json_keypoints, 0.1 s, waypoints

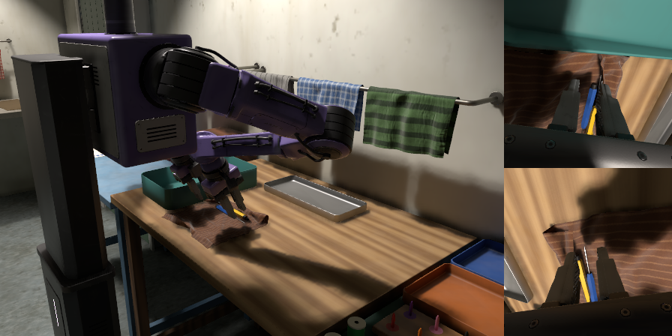R 296 -63 58, 42 -1 -91, -91 0 -42, 24. L 294 101 59, 41 -1 -91, 91 -1 41, 24. Base. Camera -330 -939 536, 58 75 -32, 79 -62 -1
{"right": {"points": [245.8, -62.3, 167.2, 316.2, -63.4, 67.5, 276.0, -63.2, 48.9]}, "left": {"points": [244.2, 102.1, 167.9, 313.8, 101.0, 67.7, 274.1, 101.5, 49.6]}, "base": [0.0, 0.0, 0.000]}

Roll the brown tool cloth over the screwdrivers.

{"right": {"points": [264.8, -62.6, 179.9, 311.3, -63.1, 67.1, 267.9, -62.9, 57.9]}, "left": {"points": [262.2, 102.1, 180.2, 308.4, 101.1, 67.3, 265.7, 101.8, 58.3]}, "base": [-0.1, 0.0, 0.000]}
